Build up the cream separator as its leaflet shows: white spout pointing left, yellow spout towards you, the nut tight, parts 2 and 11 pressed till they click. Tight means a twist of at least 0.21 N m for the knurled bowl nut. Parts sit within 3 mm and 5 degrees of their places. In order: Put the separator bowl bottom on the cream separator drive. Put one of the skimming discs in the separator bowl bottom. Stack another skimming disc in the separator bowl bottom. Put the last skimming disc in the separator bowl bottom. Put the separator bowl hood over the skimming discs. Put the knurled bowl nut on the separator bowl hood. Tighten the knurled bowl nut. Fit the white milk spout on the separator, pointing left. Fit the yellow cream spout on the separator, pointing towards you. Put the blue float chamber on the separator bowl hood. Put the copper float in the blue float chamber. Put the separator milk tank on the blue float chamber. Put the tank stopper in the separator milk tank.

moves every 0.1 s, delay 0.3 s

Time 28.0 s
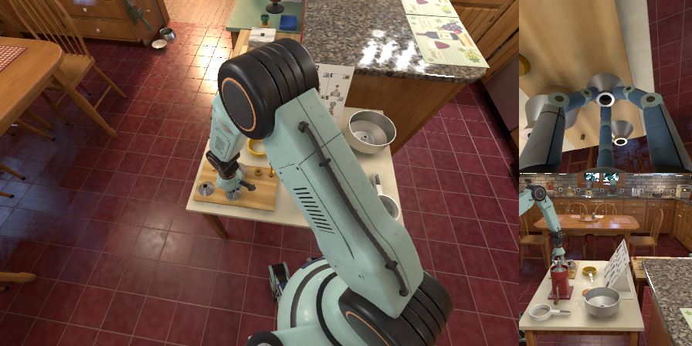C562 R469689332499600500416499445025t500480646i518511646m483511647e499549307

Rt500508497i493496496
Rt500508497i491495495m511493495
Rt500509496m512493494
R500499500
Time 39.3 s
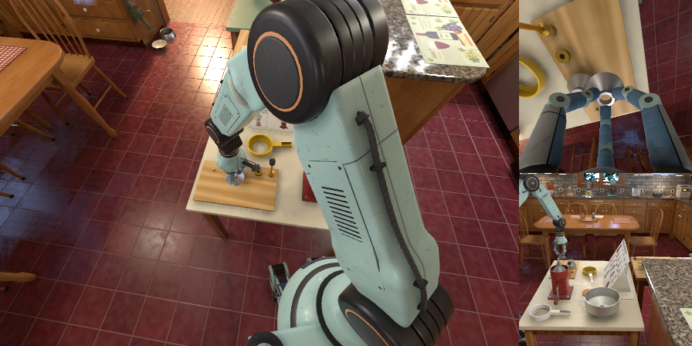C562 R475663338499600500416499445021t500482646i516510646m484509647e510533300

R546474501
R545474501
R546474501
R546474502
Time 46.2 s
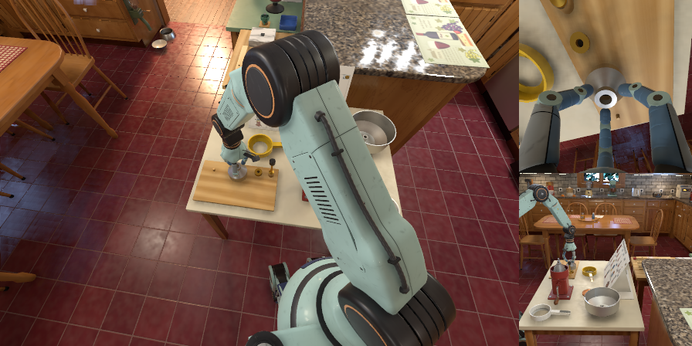C562 R473679355500600500416500446041t500472646i525515646m476514646e506549312

Rt500504500i496497500m504498500
Rt500504500i496497500m500499500
Rt500502499i496498498m504498498
Rt500509496i488493494m513493494
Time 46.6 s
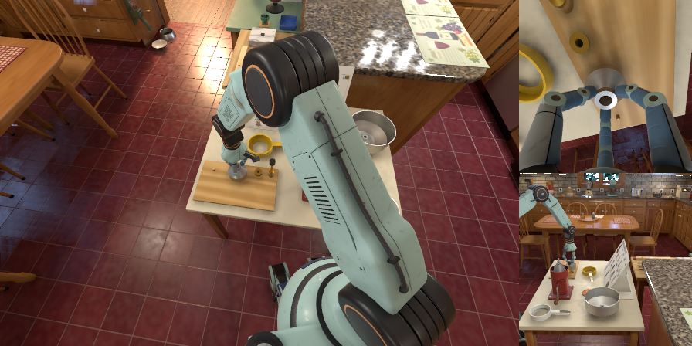C562 R473679355500600500416500446032t500476646i521512647m480512647e506549312

Rt500512495i485491492m517491492
Rm516491492
Rt500511495
R501498499m514491493
R501490499
R501479500t500512495i485491492m515491492
R505468499t500513494i483490491m518490491
R511459499t500515493i481489489m520489489
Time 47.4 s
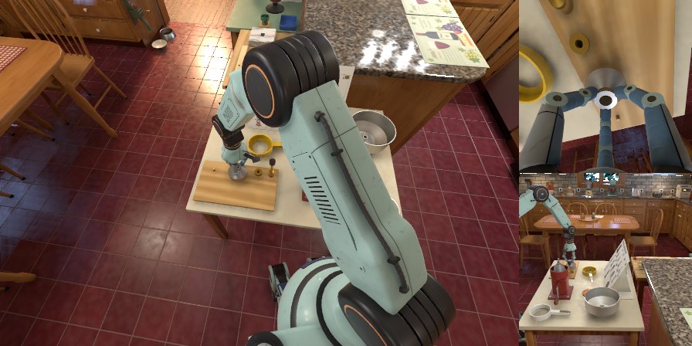C562 R473679354500600500416500446028t500478646i519511646m481511646e506549312

R520454497t500516492i480488488m521488488
R528454495m520488489
R535459494i480488489
R540462494
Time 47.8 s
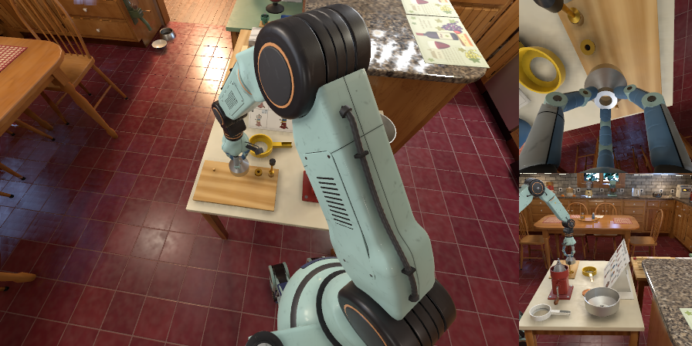C562 R476664354500600500416500446027t500479646i519511646m482511646e511540308

R543465493
R545468492
R546469492
R547470492
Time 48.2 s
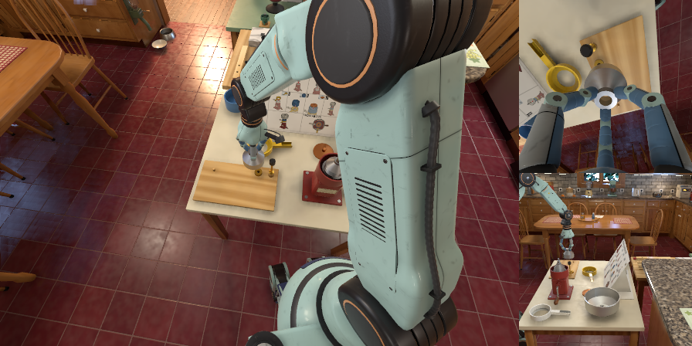C562 R492646352499600500416500446027t500479646i519511646m482511646e523526298

R547470492
R546470493
R546470493
R547469492
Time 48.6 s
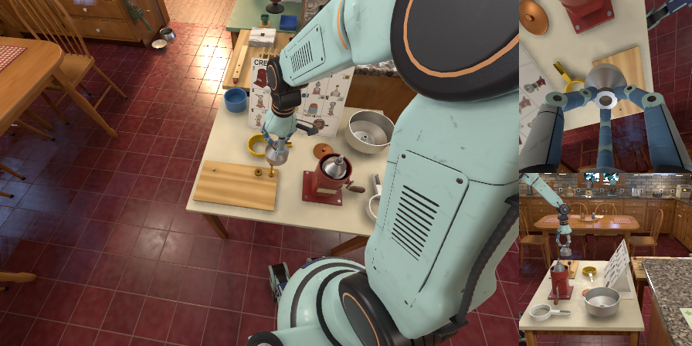C562 R513633348499600500416499446027t500479646i519511646m482511646e535516287

R546471492
R547472493
R550479493
R550489492
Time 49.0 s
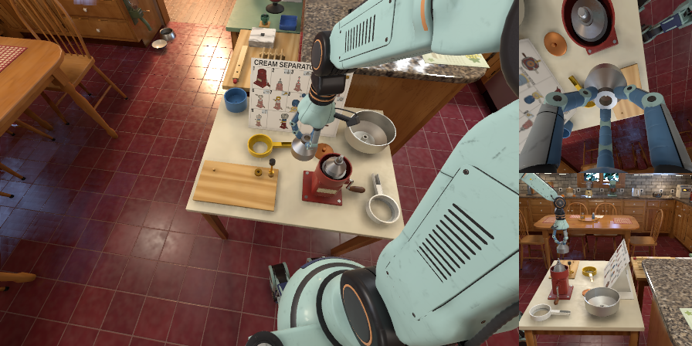C562 R530622345499600500416499446027t500479646i519511646m482511646e543509275

R541510493
R530529496
R517534498
R507529499
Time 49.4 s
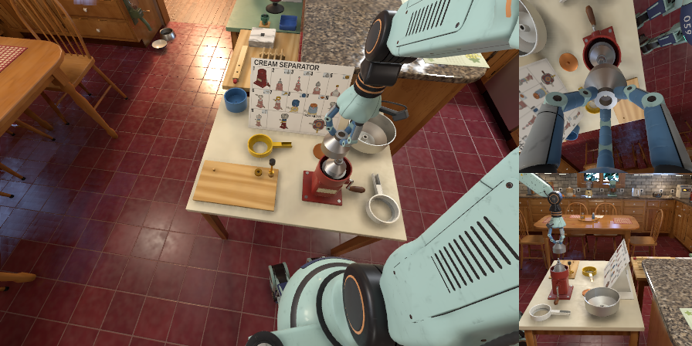C562 R554614342499600500416499446027t500479646i519511646m482511646e547507267

R502517499
hold
hold
hold
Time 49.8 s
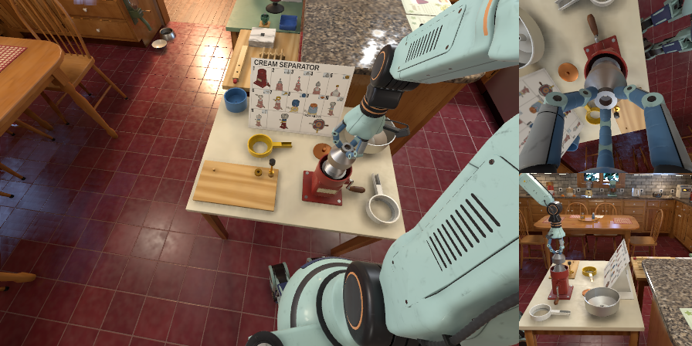C562 R561627340499600500416499445027t500479646i519511646m482511646e550509274

R499503500
R499506500
R499509500
R500512500
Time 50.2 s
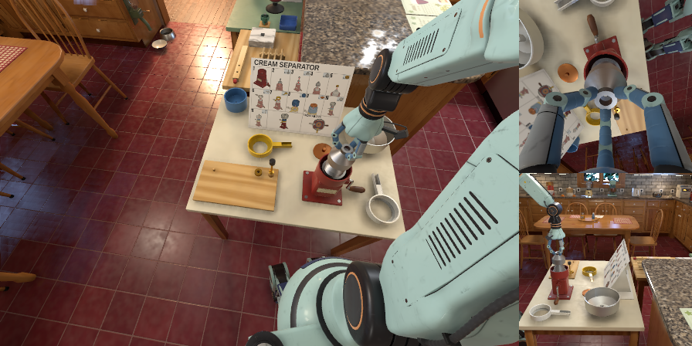C562 R561628341500600500416500445027t500479646i519511646m482511646e550509275

R500517500
R500520499
R500518499
R500513500
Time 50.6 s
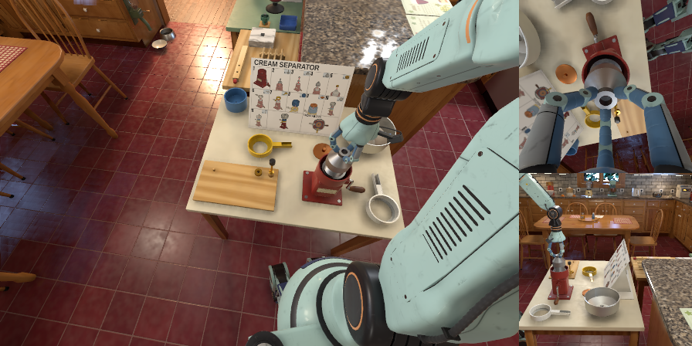C562 R560633341500600500416500445027t500479646i519511646m482511646e550510278

R500508500501500500500
R500505500
hold
hold
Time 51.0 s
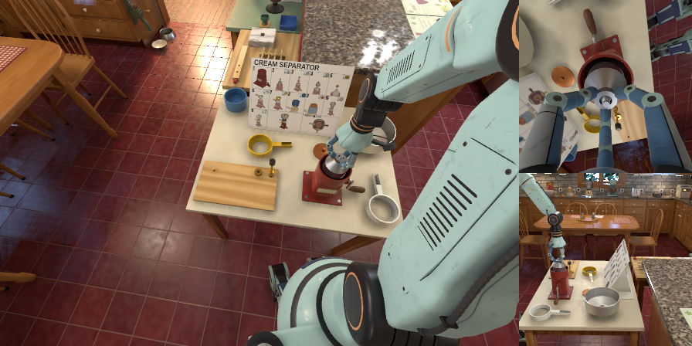C562 R560641340500600500416500445027t500479646i519511646m482511646e551513284

R500501500t500508497i490493495m511494495
R500500500t500501500i499500500m501500500
R500496500t500498500i502501500m498501500
R499491500t500496500i503502500m497502500
R495483501500498500500t500490500i509505500m490505500
R488478503500496500500t500488500i510506500m489506500
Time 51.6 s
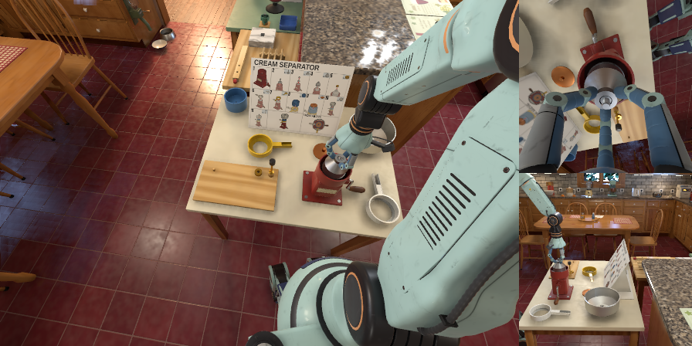C562 R560641341500600501416500446029t500478646i520512646m481511646e551513285

R474481507500494499500t500491500i508504500m492505500
R461488510499492499500t500496500
R452497512499491499500m499501500
R449506512499491499500
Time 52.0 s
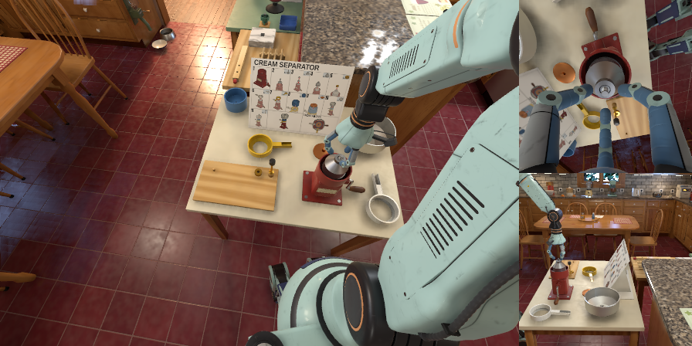C562 R559636341500600501417500444042t500471646i525515646m475514646e550511280

R448511513500491500500
R448513513500491500500
R449514512499491499500
R450516512499491500500
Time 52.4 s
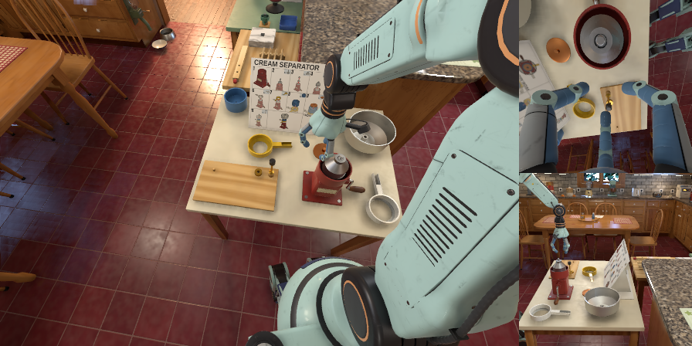C562 R538633346502600500426502433055t500464646i531518646m470518646e544512282

R453521512500491500500
R455528511500491500500
R462535509500491500500
R469541508500491500500
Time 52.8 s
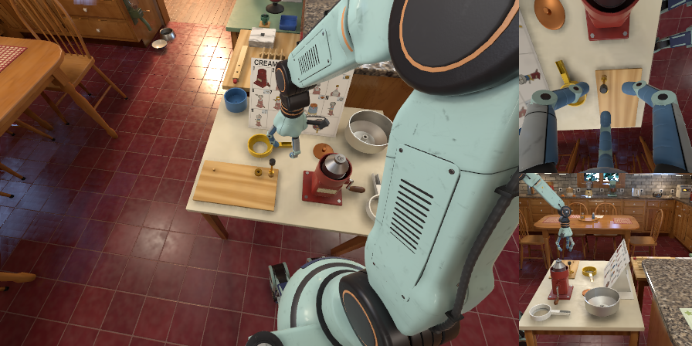C562 R516639351504600499436502423055t500464646i531518646m470518646e535518291

R478547506499491500500
R485551504499490500500
R493551502500491500500
R498548500500492499500
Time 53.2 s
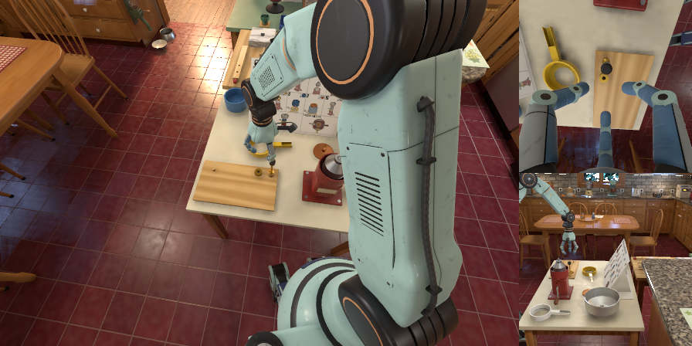C562 R498653355506600499447502415055t500464646i531518646m470518646e523529303

R500541499500493499500
R500531500500495500500
R501517500
hold
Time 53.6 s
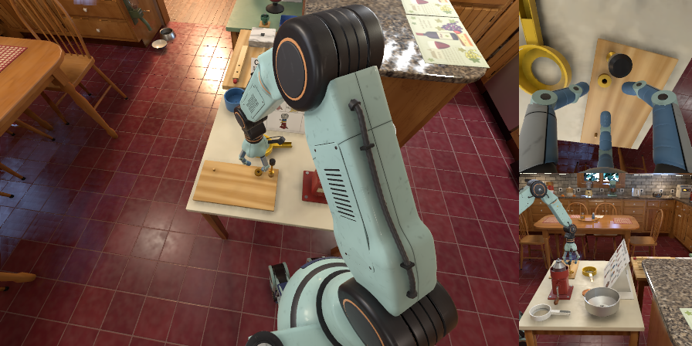C562 R494675356508600498460501409055t500464646i531518646m470518646e515543313

hold
hold
R500508500t500504500i496498500m504498500
R500517500
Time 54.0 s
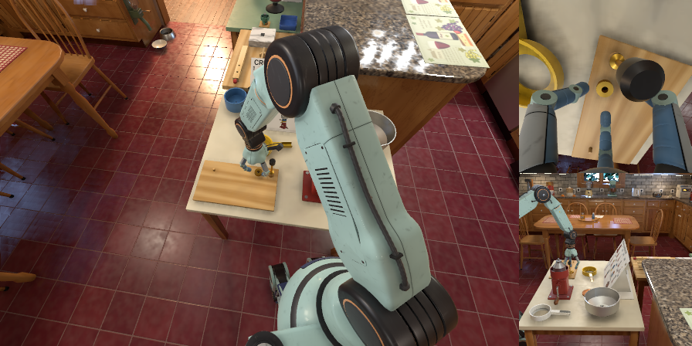C562 R494684356508600498464501407055t500464646i531518646m470518646e514549316

R500518501t500504500m504498500
R501515500t500504500i496498500m504497500
R501510500t500504500i496498500m504497500
R500506500t500504500m504497500
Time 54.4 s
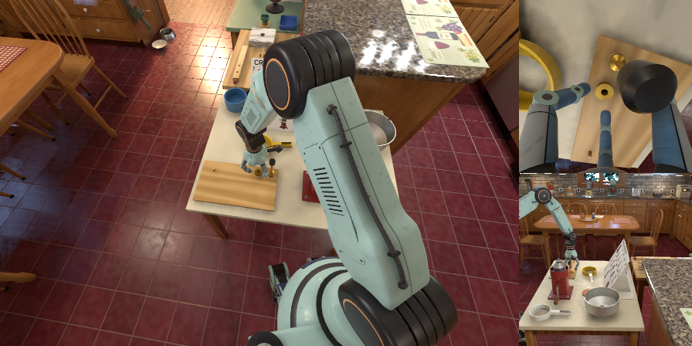C562 R494687356508600498464501407050t500467646i529517646m472517646e513552318

Rt500504500i497498500m504498500
R500502500t500504500i497498500
Rt500504500i497498500m503498500
Rt500504500i497498500m503498500
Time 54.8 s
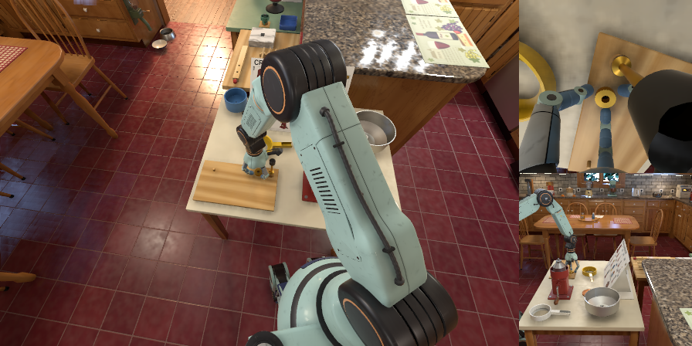C562 R494692356508600498464501407040t500472646i524514646m476514646e512555320

Rt500504500i497498500
Rt500504500i497498500m503498501
Rt500499500i496498500m498501501
Rt500504499i495497498m504498499
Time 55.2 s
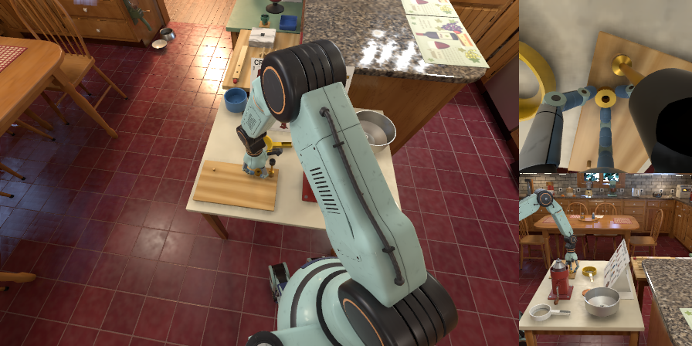C562 R494692356508600498464501407032t500477646i521512646m480512646e512555320

Rt500509496i489493494m510494495
Rt500514494i485491492m515491493
Rm514492493
hold
R500499500t500512495
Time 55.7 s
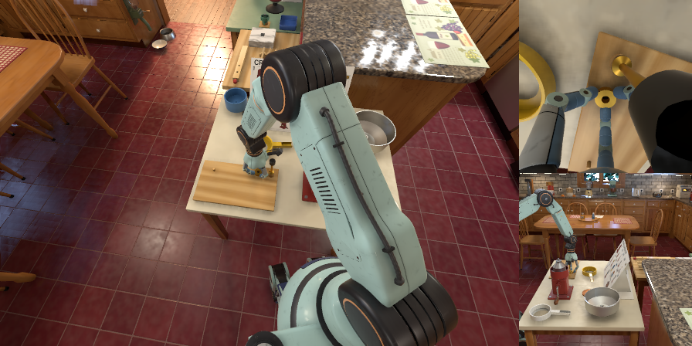C562 R494692356508600498464501407026t500479646i518511646m482511645e512555320

R500491500
R500481500
R500471500500501500500
R501463500500502500500
R502457500500502500500
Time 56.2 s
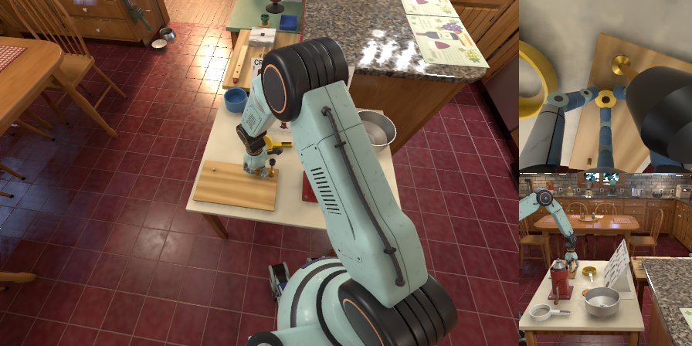C562 R494690356508600498464501407026t500480646i518511646m482510645e513554319

R504452499500502500500
R510451497500503500500
R516453496499503500500i487490493
R523456495499503499500
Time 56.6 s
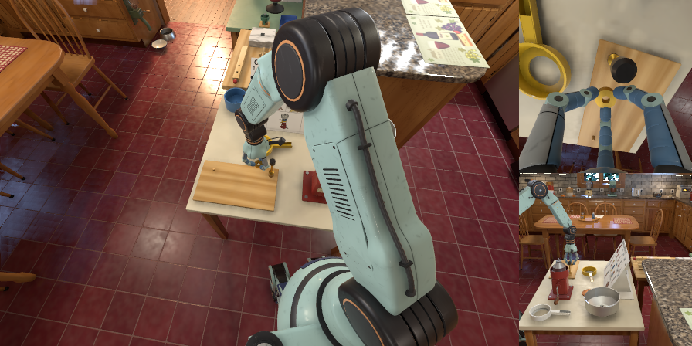C562 R495672356508600499461502408026t500480646i518511646m482510645e516543313

R530460493499503499500
R536466491499503500500
R541471491500503500500
R543476490500503499500
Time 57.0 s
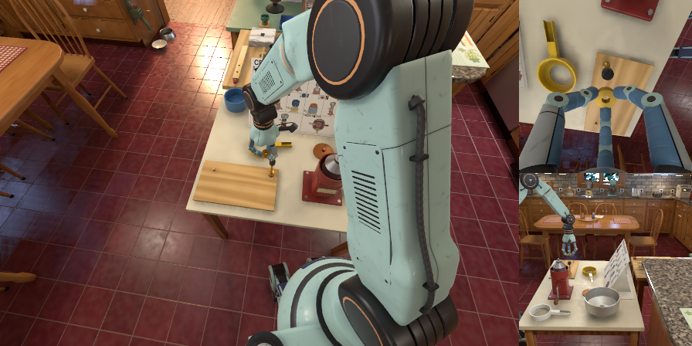C562 R503652354508600498457502410026t500480646i518511646m482511645e524529303

R546479489499503499500
R546481489
R546482489500502499500
R547482489500503499500
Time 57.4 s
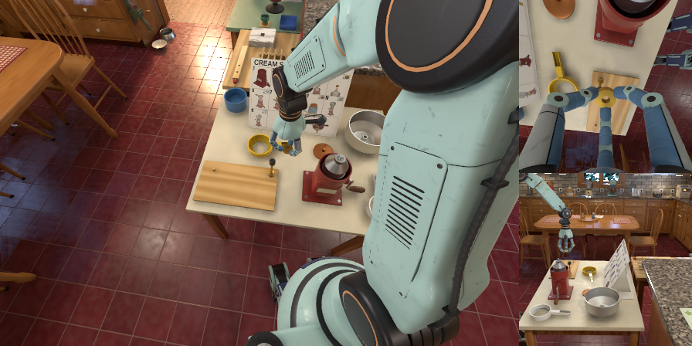C562 R521640349507600498453502412026t500480646i519511646m482511645e535518292

R548483489499503499500
R546487489499503499500
R542493490500503499500
R533502492
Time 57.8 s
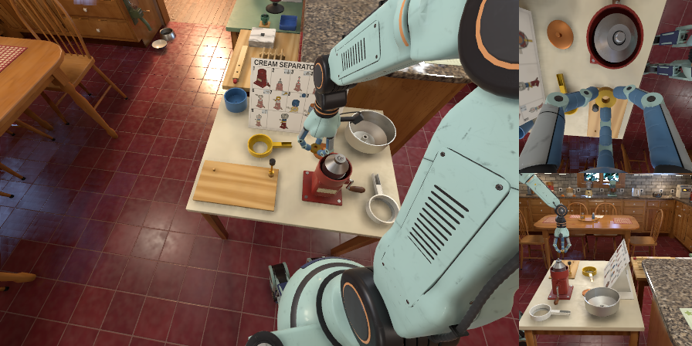C562 R542632345507600498450501414026t500480646i519511646m482511645e543512283

R523509495500501499500
R511508498
hold
hold
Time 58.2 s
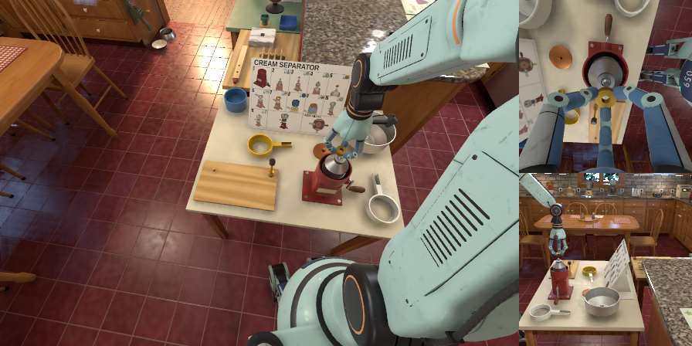C562 R558630341507600497447502415026t500480646i519511646m482511645e548510278

hold
R500504500
R500507500500500499500
R500508501
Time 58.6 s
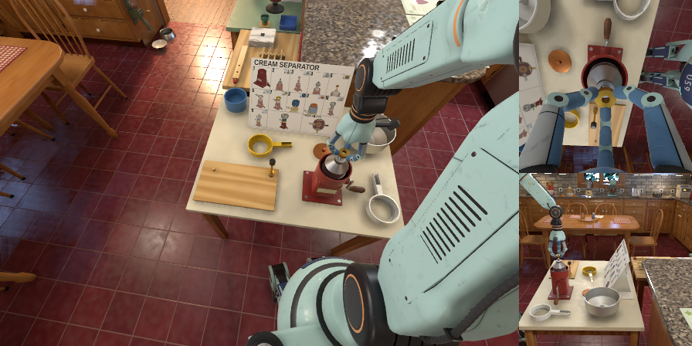C562 R560632340508600497446502416026t500480646i519511646m482511645e549510279

R500508500
R500507500
R500505500
R500503500
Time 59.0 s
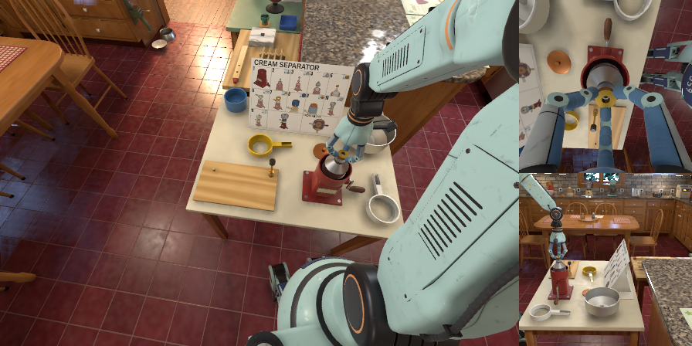C562 R560635341509600497447502416026t500480646i519511646m482511645e549511281

Ri486490492m512491494
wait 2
Rt500506498i493495497m506496498
Rt500501500i500500501m501500500
Rt500498500i502501500m498501500
Rt500496500i503502500m496502500
Rt500496500i503502500
Rt500497500i502501500
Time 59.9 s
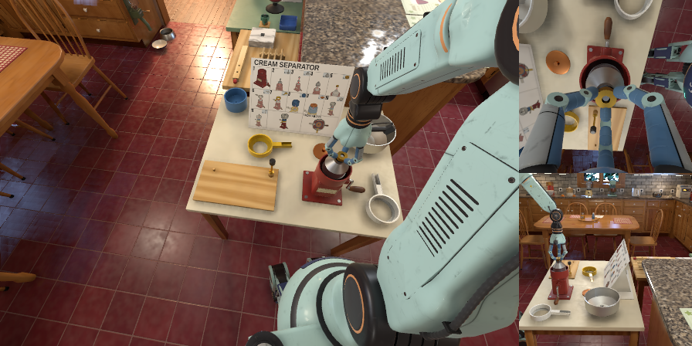C562 R560636341509600497447502416027t500479646i519511646m482511645e549512282

Rt500497500
Ri501500500m498501501
R500501499500500503500
R501502499502500508500t500499500i501501500m498501501
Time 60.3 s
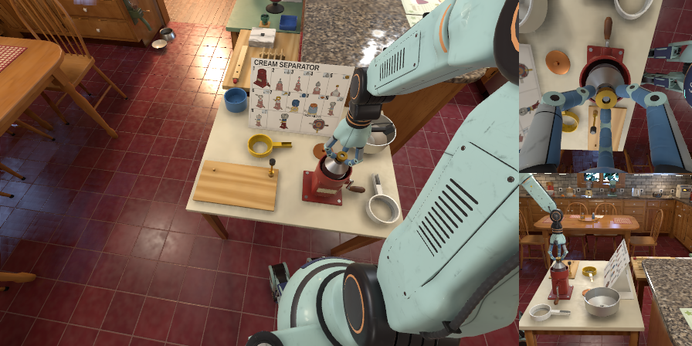C562 R560637341509600497446502416035t500474646i523513646m478513645e549512283

R502502499503500508500
hold
R500500500501500501500
hold
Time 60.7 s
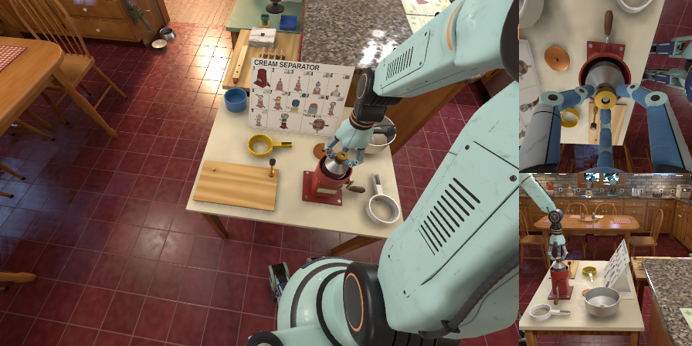C562 R560637340501600499446500416039t500472646i524514646m477514646e550512282

hold
R500500500500503500500t500505500i496497500m504497500
R500500500500506500500
R500500500500507500500t500505500
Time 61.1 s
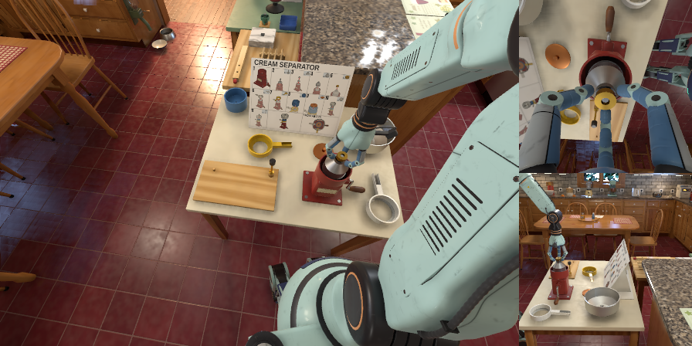C562 R560637340499600500446500416039t500472646i524514646m476514646e551512282

R500500500500507500500t500505500i496498500m504498500
R500500500500507500500t500500501i496498500m504498500
R500500500500510500500t500499500i496498500m502499500
R500500500500526500500t500506497i494497497m505496497
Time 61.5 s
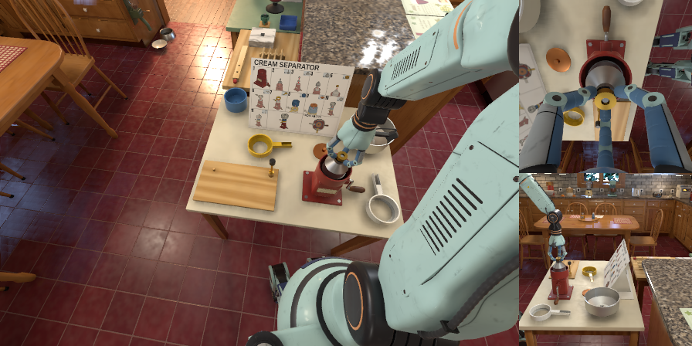C562 R560637340499600500439500420030t500477647i520512646m480511646e551512282

R500500500500543500500t500512495i489494494m511493494
R500500501499550500500t500515494i484491491m516489491
R500500501499551500500
R500500500500552500500t500513495i484492492
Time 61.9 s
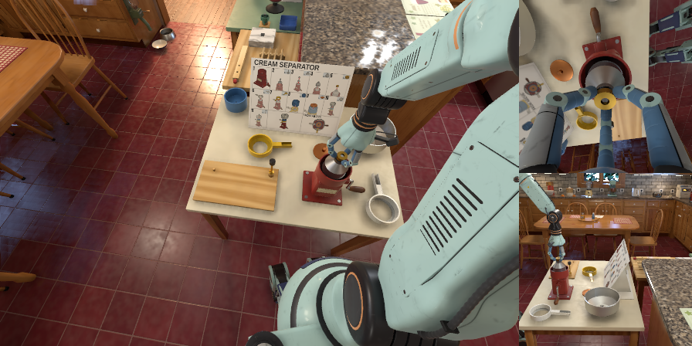C562 R560637340499600500418500443027t500478647i518510647m482512647e551512282

R500499500500551500500
R500499500500552500500i484493492
R500500500500553500500
R500499500500552500500
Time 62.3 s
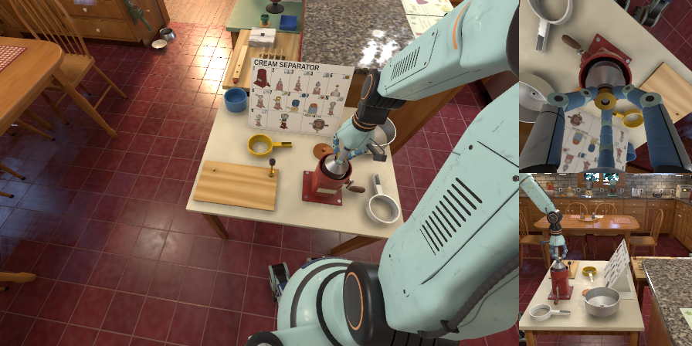C562 R560638340499600500401499517025t500479646i518509646m483512646e551512282

R500499500500551500500
R500500500500552500500
R500499500500552501500
R500499500500552501500
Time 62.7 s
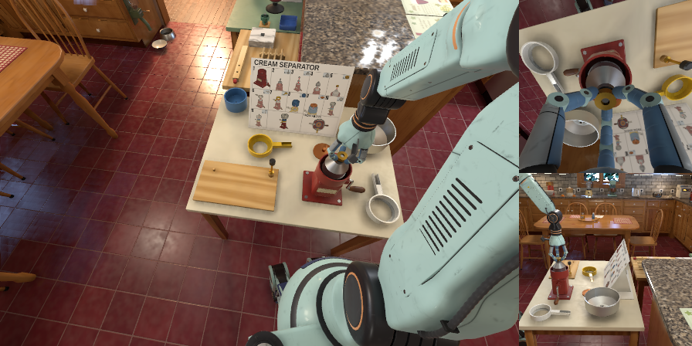C562 R560638340500600500443500582025t500479647i518510646m483512646e551512282

R500499500500552500500
R500499500500552500500i483494492m514487492
R500499500500552500500
R500499500500551500500
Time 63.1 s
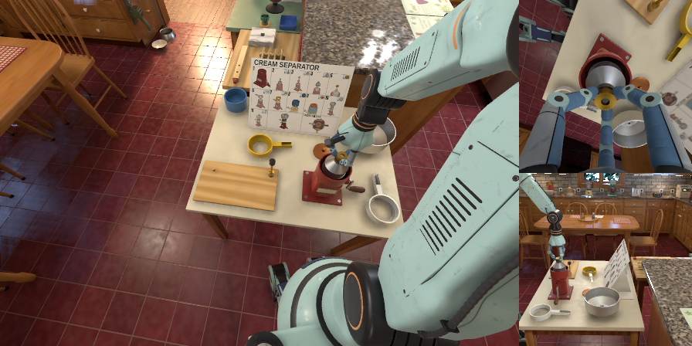C562 R560638340499600500509500600025t500479647i518510646m483512646e551512282

R500499500500552500500
R500499500500552500500
R500499500500553500500
R500499499500552500500
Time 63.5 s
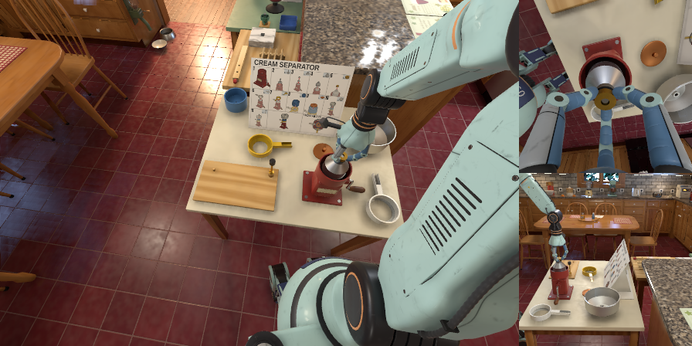C562 R560638340500600500583500556025t500479647i517510646m482512646e551512282

R500499499500552500500
R500499500500552500500
R500499500500551500500
R500499499500551500500
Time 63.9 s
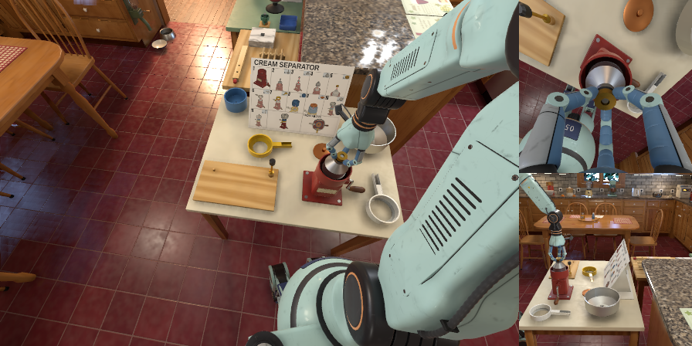C562 R560638340499600500598501480025t500479647i517511646m482512646e551512282

R500499500500552500500
R500499500500551500500i485493492m516489491
R499499500500548499500
R499499500500529499500
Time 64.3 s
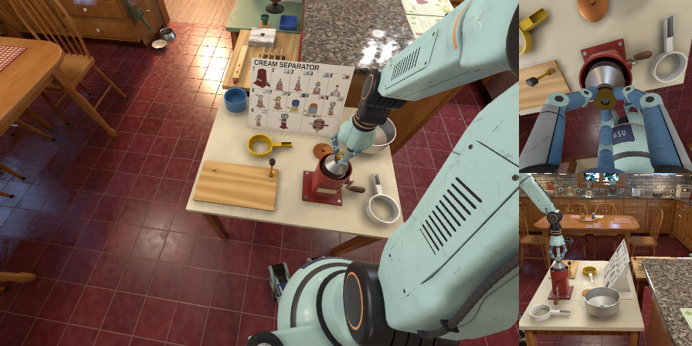C562 R560638340499600500555501416025t500479647i517511646m482512647e551512282

R500499500500511500500
hold
hold
hold
